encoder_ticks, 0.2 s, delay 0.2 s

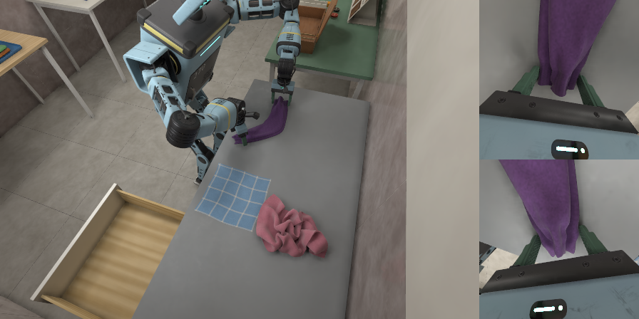R joints 116 40 -119 127 69 -62 45, 375 -151 833, 8 9 -99, 72 -69 0, 76. L joints 120 36 -121 109 86 -57 -3, 449 156 833, 2 -9 -100, -97 -23 0, 75. Torso joints 435. Base. Camera 773 -844 1792, -30 49 -82, 88 47 -4
3367,2508,692,3492,2832,1341,2560,76,3408,2454,670,3293,3024,1395,2011,75,435,0,0,2048

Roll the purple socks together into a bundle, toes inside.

3320,2607,690,3569,2616,1416,2623,60,3375,2542,691,3325,3002,1498,1960,58,435,0,0,2048
